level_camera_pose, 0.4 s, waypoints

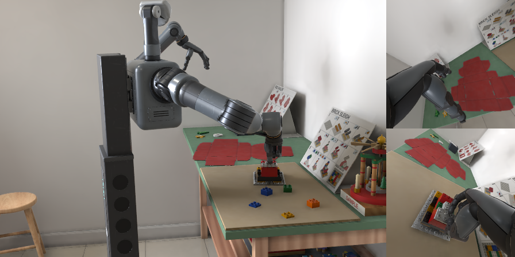R 298 535 1800, 0 100 0, 27 0 96, 2, tips 18 32 107, 25 58 109, 6 44 75, -13 40 67. L 9 182 2346, 0 100 0, -96 0 -27, 96, tips 17 13 122, 29 -106 123, 6 -107 125, -18 -107 121. Base. Camera 629, -1 21 98, 100 3 0
R575634700500600500527500596002t500500500i500500500m500500500r500500500 L502545836500600500404500473096t500500500i500500500m500500500r500500500 B500500500

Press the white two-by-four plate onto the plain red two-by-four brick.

R574639700500600500527500596000t500504499i500497499m500500498r500500496
